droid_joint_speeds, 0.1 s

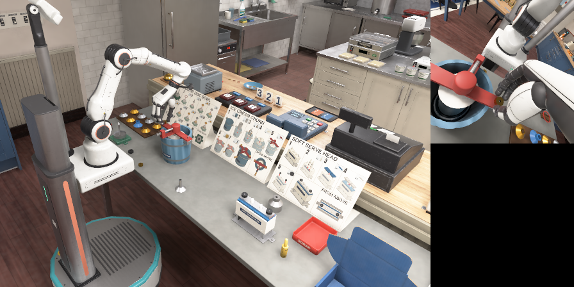R joints -2 20 98 -37 122 144, 468 8 198, 0 0 -100, -99 10 0, 22, tips 22 45 176, 34 89 178, 8 88 177, -14 61 80, -31 59 72. Torso joints 510. Base. Camera -546 -1427 1133, 60 60 -53, 73 -69 4

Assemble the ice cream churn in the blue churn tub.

[-0.52, -0.22, 0.32, -0.79, -0.33, -1.27, 0.81, 0.000, 0.000, 0.000, 0.000, 0.000, 0.000, 0.000, 0.000, 0.000, 0.001, -0.007, 0.011, -0.007, -0.006, 0.009, 0.000, 0.000, 0.000, 0.00]
